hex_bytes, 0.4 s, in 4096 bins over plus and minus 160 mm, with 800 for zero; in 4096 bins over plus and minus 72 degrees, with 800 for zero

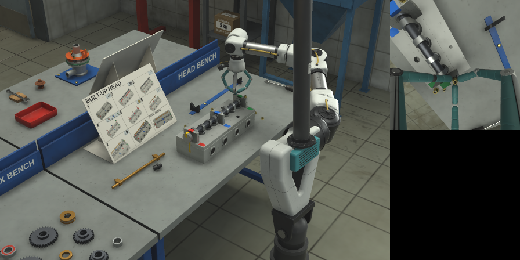R 169 1269 2229, 0 100 0, 15 0 99, 15, tips 0 -14 167, 12 6 167, -12 7 167. Base. Camera 1388, -1 54 84, 100 2 0

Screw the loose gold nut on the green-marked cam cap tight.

7FD8007FF80880727BEA380080080080280D80B800800800800800800
